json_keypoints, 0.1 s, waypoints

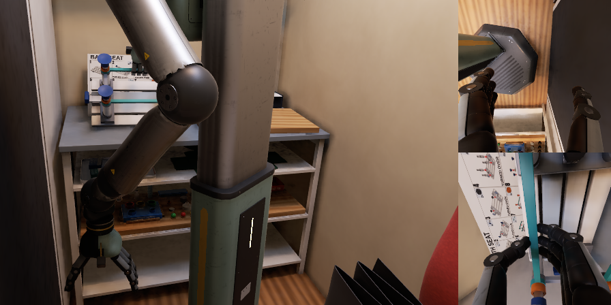R 680 -426 1038, 56 -38 -74, -58 46 -68, 8, tips 0 -14 144, 23 12 147, 0 11 147, -23 11 147. L 75 250 670, 0 2 -100, 66 75 2, 126, tips 0 76 145, 23 -74 147, 0 -74 147, -23 -74 147. Base. Camera -565 708 1301, 52 -78 -35, -82 -57 6
{"right": {"points": [612.5, -380.3, 1125.9, 687.7, -432.6, 1047.1, 671.5, -419.7, 1028.1], "thumb": [0.0, -14.4, 144.2], "index": [23.0, 11.5, 146.7], "middle": [0.0, 11.4, 146.8], "ring": [-23.0, 11.3, 146.7]}, "left": {"points": [75.7, 247.2, 790.2, 123.7, 304.7, 671.3, 26.7, 195.5, 669.1], "thumb": [0.0, 75.7, 144.9], "index": [23.0, -74.1, 146.5], "middle": [0.0, -74.1, 146.5], "ring": [-23.0, -74.1, 146.5]}, "base": [0.0, 0.0, 0.000]}

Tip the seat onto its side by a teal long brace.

{"right": {"points": [565.3, -343.6, 1112.1, 647.7, -402.0, 1046.6, 638.1, -394.4, 1030.8], "thumb": [0.0, 9.8, 131.1], "index": [23.0, -3.9, 139.9], "middle": [0.0, -4.0, 140.1], "ring": [-23.0, -3.8, 140.1]}, "left": {"points": [75.0, 248.0, 789.9, 123.7, 304.8, 671.0, 26.0, 196.1, 668.9]}, "base": [0.0, -0.1, 0.000]}
